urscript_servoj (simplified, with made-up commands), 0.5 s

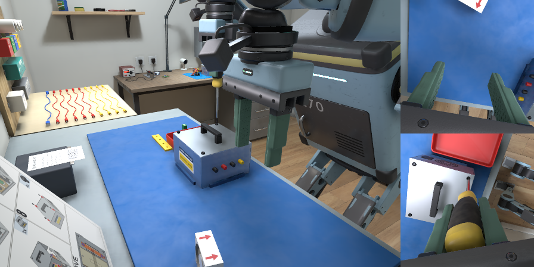R joints 169 27 -110 104 -50 85 129, 428 -101 246, 2 -1 -100, -87 -49 -1, 29. L joints 149 36 -103 83 -68 96 -133, 561 224 202, 0 -1 -100, 1 -100 1, 55. Torso joints 357. Base. Camera 779 472 365, -42 -81 -40, -88 47 -1
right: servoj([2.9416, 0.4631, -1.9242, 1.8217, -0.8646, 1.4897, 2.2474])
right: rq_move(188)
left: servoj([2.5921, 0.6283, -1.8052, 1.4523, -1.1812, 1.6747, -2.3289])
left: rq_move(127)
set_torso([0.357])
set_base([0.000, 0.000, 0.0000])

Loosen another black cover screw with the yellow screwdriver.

right: servoj([2.8825, 0.4847, -1.8734, 1.8449, -0.9183, 1.5005, 2.0206])
right: rq_move(255)
left: servoj([2.5908, 0.6259, -1.8055, 1.4480, -1.1814, 1.6748, -2.3308])
set_base([0.000, 0.000, 0.0001])
